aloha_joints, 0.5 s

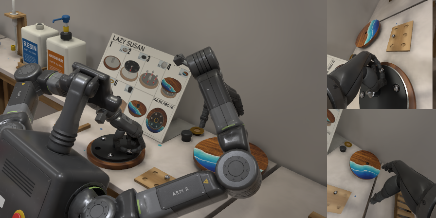R joints 146 39 -74 95 -93 104 -125, 560 -170 245, 0 0 -100, 100 0 0, 96, tips 15 -12 123, 21 106 124, 4 106 125, -13 107 122, -28 104 102. L joints 129 52 -84 132 84 -68 41, 469 94 30, 1 0 -100, -72 69 0, 5, tips 18 -33 106, 18 -60 108, 7 -45 63, -10 -42 56, -22 -42 51. Torso joints 49. Camera -443 -940 890, 64 63 -45, 72 -69 7
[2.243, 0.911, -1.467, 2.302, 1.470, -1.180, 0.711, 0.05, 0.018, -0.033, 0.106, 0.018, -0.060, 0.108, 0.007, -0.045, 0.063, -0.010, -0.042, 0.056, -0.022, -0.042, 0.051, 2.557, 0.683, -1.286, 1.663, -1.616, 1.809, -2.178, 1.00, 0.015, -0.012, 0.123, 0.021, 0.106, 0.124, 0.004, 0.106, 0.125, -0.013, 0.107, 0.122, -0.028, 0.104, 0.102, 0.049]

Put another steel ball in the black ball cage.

[2.243, 0.905, -1.467, 2.302, 1.467, -1.181, 0.718, 0.00, 0.018, -0.038, 0.103, 0.019, -0.052, 0.105, 0.007, -0.045, 0.063, -0.010, -0.042, 0.057, -0.021, -0.041, 0.051, 2.556, 0.683, -1.286, 1.663, -1.616, 1.809, -2.178, 1.00, 0.015, -0.012, 0.123, 0.021, 0.106, 0.124, 0.004, 0.106, 0.125, -0.013, 0.107, 0.122, -0.028, 0.104, 0.102, 0.049]
